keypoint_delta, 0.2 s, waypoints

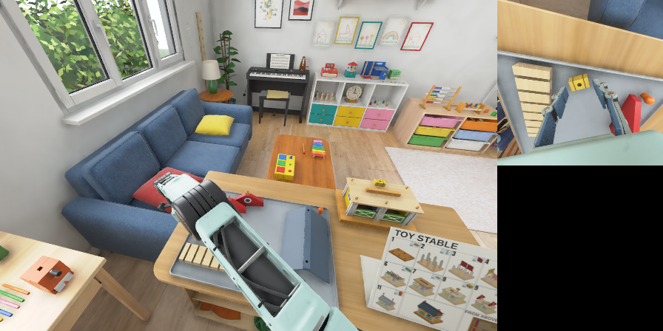R -223 760 502, 21 98 4, -23 1 97, 60. Base. Camera 810, 0 63 77, 100 0 0

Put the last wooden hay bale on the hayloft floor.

R500514500500500500500500500 B500500500
